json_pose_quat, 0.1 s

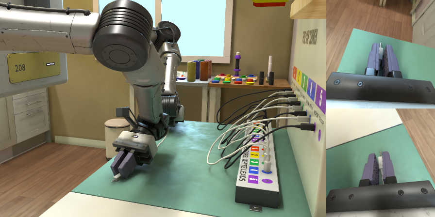R 359 -83 22, -18 -87 -45, -98 21 0, 10. L 366 427 22, -6 89 -45, 100 6 0, 10. Base. Camera 634 -706 323, -26 94 -22, 96 27 1
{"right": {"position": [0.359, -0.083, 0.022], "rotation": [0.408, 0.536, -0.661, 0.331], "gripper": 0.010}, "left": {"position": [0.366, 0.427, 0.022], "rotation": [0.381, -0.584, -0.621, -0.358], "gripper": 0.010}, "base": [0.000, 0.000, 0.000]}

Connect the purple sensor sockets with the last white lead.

{"right": {"position": [0.357, -0.082, 0.027], "rotation": [0.403, 0.537, -0.664, 0.329], "gripper": 0.000}, "left": {"position": [0.368, 0.427, 0.028], "rotation": [0.378, -0.590, -0.616, -0.361], "gripper": 0.000}}
